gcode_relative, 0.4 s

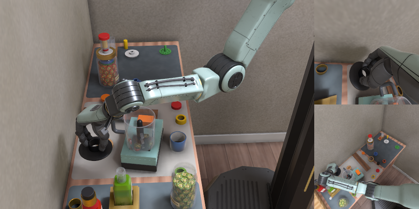R 643 330 152, 4 -1 -100, 91 -42 4, 32, tips 20 27 149, 32 78 150, 9 79 150, -13 50 70. Base. Camera 337 1094 967, 11 -76 -64, -99 -13 -1

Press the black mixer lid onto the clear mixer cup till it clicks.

G91 G1 X-32.3 Y-11.7 Z79.3 A0.1 B0.4 C5.0 S17.4
M100 (ring) 0.0 1.4 -1.5
